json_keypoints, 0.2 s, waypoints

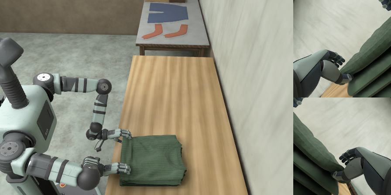R 473 -93 95, 75 -1 -66, 66 -1 75, 40, tips 13 13 105, 18 66 105, 4 66 106, -10 66 103. L 474 108 96, 74 -1 -67, -67 0 -74, 41, tips 13 -12 105, 17 -66 105, 3 -66 106, -10 -66 102. Base. Camera 574 -727 1188, 1 74 -67, 100 -3 -1
{"right": {"points": [383.1, -92.4, 174.8, 452.8, -93.0, 72.6, 492.7, -93.7, 117.6], "thumb": [12.8, 13.1, 104.7], "index": [17.5, 65.7, 105.1], "middle": [3.7, 65.9, 105.6], "ring": [-10.3, 65.7, 102.5]}, "left": {"points": [384.4, 108.8, 176.1, 453.4, 108.1, 73.3, 494.1, 107.9, 118.7], "thumb": [13.0, -12.2, 104.8], "index": [17.3, -65.7, 105.4], "middle": [3.5, -65.9, 105.5], "ring": [-10.4, -65.9, 102.0]}, "base": [0.0, 0.0, 0.000]}

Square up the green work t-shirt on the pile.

{"right": {"points": [378.7, -92.5, 178.7, 443.9, -92.7, 73.6, 485.7, -93.5, 116.6], "thumb": [12.6, 13.5, 104.7], "index": [17.6, 65.6, 105.1], "middle": [4.0, 66.5, 104.7], "ring": [-10.3, 65.8, 102.5]}, "left": {"points": [380.1, 108.8, 180.0, 444.3, 108.4, 74.2, 487.2, 108.0, 117.8], "thumb": [12.8, -11.6, 104.7], "index": [17.3, -65.8, 104.9], "middle": [3.4, -66.0, 105.5], "ring": [-10.4, -66.2, 102.5]}, "base": [0.6, 0.0, 0.000]}
